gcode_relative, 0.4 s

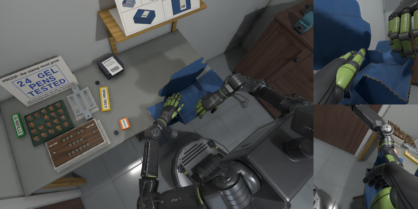R 299 -7 840, -14 7 -99, 26 97 4, 60, tips 15 10 124, 21 84 126, 4 85 126, -13 85 122, -28 87 109. L 400 86 775, -13 -67 -73, -63 63 -46, 29, tips 55 -104 74, 27 -144 97, 5 -153 102, -18 -145 97, -38 -125 84. Base. Camera 223 429 1668, 29 -28 -91, -59 -81 6

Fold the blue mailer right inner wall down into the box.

T1 G91 G1 X-35.2 Y14.3 Z-60.5 A-0.1 B0.2 C-0.3 S59.8
T2 G91 G1 X-0.8 Y0.6 Z0.2 A0.0 B0.0 C0.0 S29.7
T2 M100 (little) -2.5 2.0 0.6
